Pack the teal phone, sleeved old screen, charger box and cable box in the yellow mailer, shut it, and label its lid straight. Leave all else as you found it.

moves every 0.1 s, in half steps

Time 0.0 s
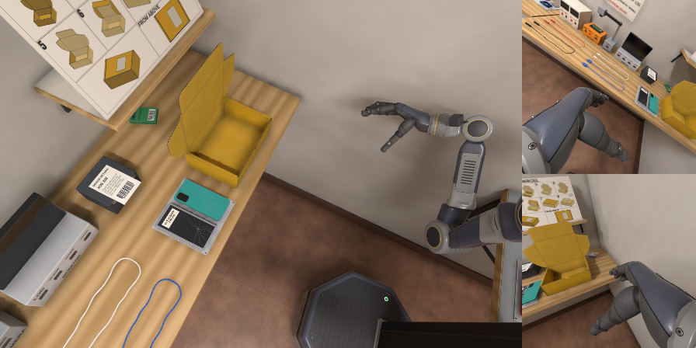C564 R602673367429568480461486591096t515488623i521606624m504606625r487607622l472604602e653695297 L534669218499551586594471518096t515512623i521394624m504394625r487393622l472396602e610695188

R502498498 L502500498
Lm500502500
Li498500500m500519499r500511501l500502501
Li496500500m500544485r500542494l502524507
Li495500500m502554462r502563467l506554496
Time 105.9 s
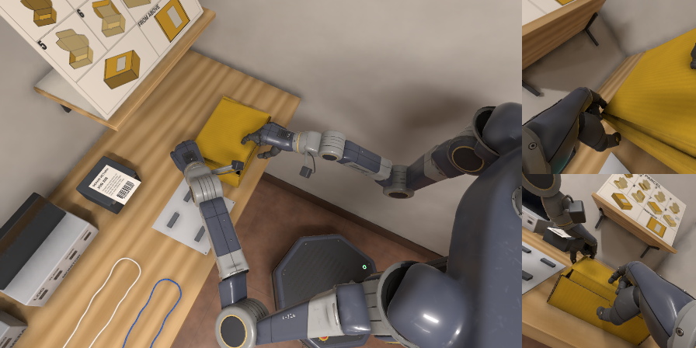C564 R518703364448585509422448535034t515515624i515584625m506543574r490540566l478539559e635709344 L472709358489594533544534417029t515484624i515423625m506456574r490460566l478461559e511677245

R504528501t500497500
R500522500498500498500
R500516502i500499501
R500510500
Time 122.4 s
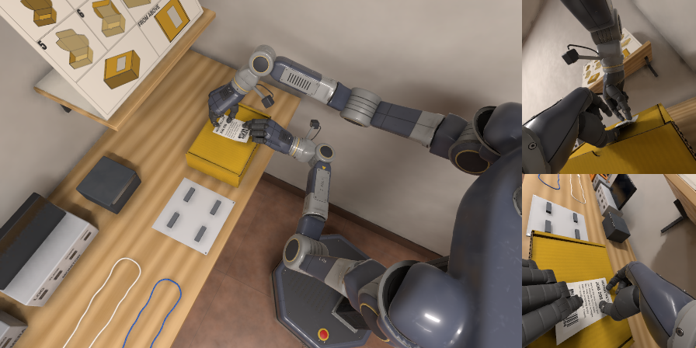C564 R494701387497600503410499456013t515527624i515566625m507543574r490540566l479539559e590665380 L514698379417547530548588494014t515476625i515435625m507457574r490460566l478461559e552699284

Ri499507501 L511498491
L520498487
L531496480
Ri499507501 L537494479t498500499
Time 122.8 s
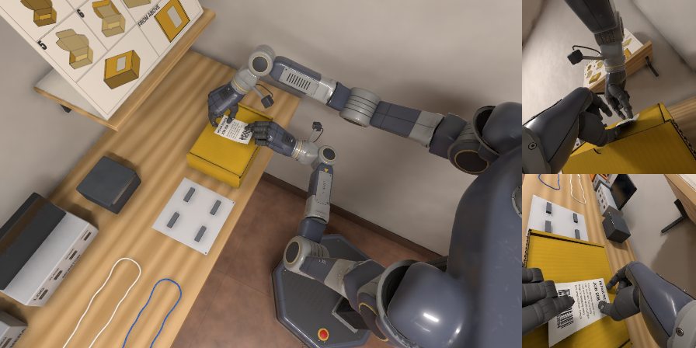C564 R494701387498600503410499456016t517525625i515569626m507543574r490540566l479539559e590665380 L517698376417547530548588494014t516475625i515435625m507457574r490460566l479461559e553700283

Ri499505501 L533494482
Rt497502500i499504501 L526494489
Rt496502499 L515496494t499499499
Lt500497500
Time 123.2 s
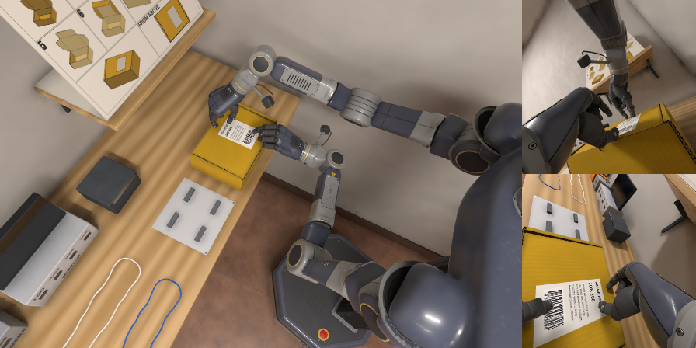C564 R495701387497600503410499456015t515527624i515569626m507543574r490540566l479539559e590665380 L522697374417547530547588494013t514474624i515435625m507457574r490460566l479461559e554701281

Ri499502500
Rt500500501
Rt501499500
Ri499502500
Rt502499500
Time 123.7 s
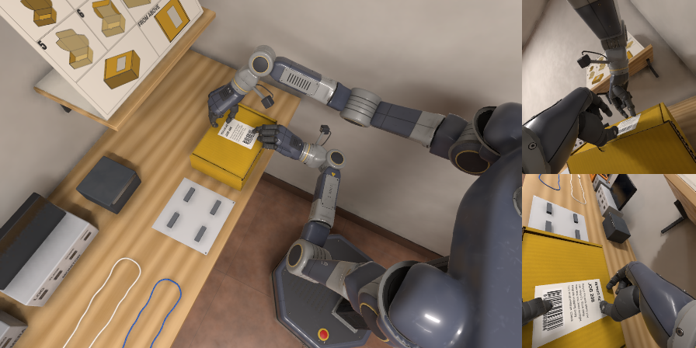C564 R494701386497600503410499456014t514527624i515568625m507543574r490540566l479539559e590665380 L522697374417547530548588494010t515472624i515435625m507457574r490460566l479461559e554701281

Rt502499501
Ri499501501
Rt502499501
Ri500500501 L500500500
hold
R515506496500504498500t503499500 L505496491t500502500i500498500e495500495
R534492489500508498500 L515490476
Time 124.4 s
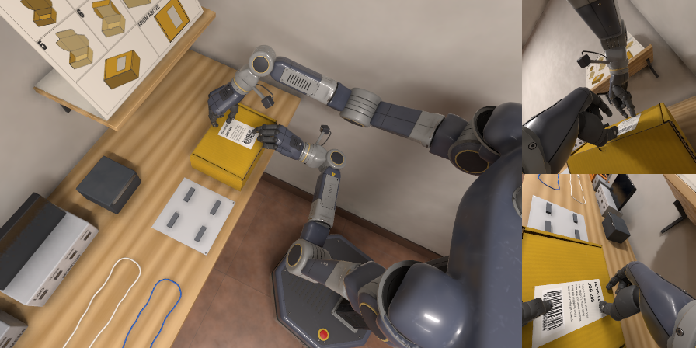C564 R495701387497600503410499457015t516527625i514570626m507543574r490540566l479539559e591666380 L522697373417547530548588494011t515472624i515435625m507457574r490460566l479461559e554701281

R551482479500508498500t500499500i500498499 L531482454t501507500i500493500
R560478472t498500500i500498499 L546472430
R554494471 L549472426t500507500i500493500
R533512480i500499500 L534478442
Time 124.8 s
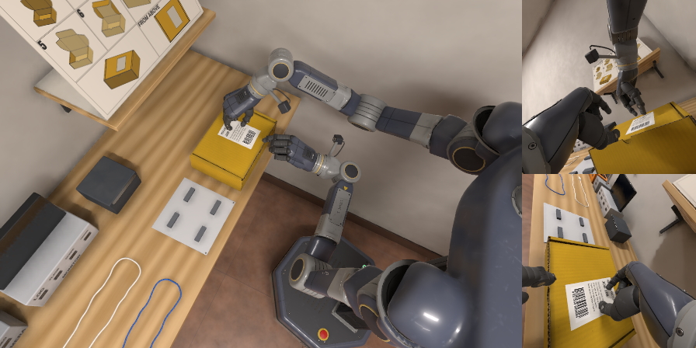C564 R506698382497600503408499461014t515526625i515567626m507543574r490540566l479539559e601675382 L531692361417547531548588494021t515479624i515427625m507457574r490460566l479461559e557705271

R513522492 L519488466
R502522498e506502503 L506496487
R500514500e501498504
Ri500501500
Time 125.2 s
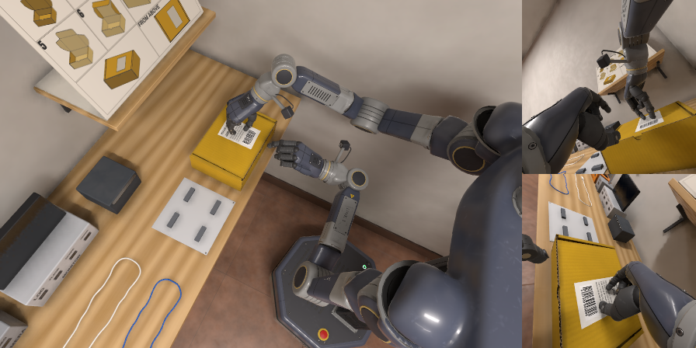C564 R508701380497600503408499460013t515526624i515566625m507543574r490540566l479539559e603677383 L533690356417547530548588494025t515481624i515425625m507457574r490460566l479461559e559706268

R504502501
R504490499
R517482490
R541480477
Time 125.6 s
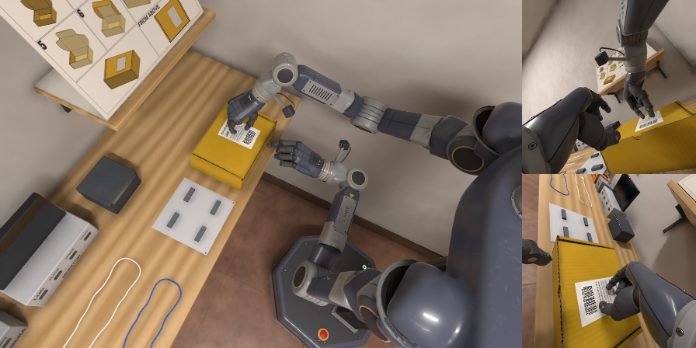C564 R509700380498600503408499461014t515527624i515567625m507543574r490540566l479539559e604677383 L533691357417547530548588494025t515481624i515425625m507457574r490460566l479461559e558707268

R548494474
R533510482
R513520492
R503520496
